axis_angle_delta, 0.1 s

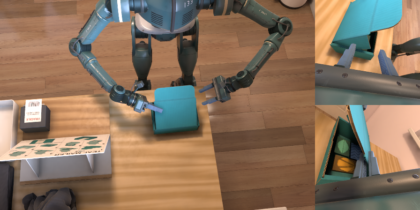R 441 -72 889, 33 89 -30, 61 4 79, 7. L 398 136 902, 9 -78 -61, -100 -9 -3, 54. Base. Camera 965 -155 2323, -36 5 -93, 8 100 2

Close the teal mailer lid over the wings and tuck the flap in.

right position: 0.0 0.0 -0.1; rotation: -0.02 1.00 0.04 0.3; gripper: 0.0
left position: -0.5 -0.8 5.0; rotation: 0.90 -0.44 0.07 14.2; gripper: 5.6
base: 0.0 0.0 0.0
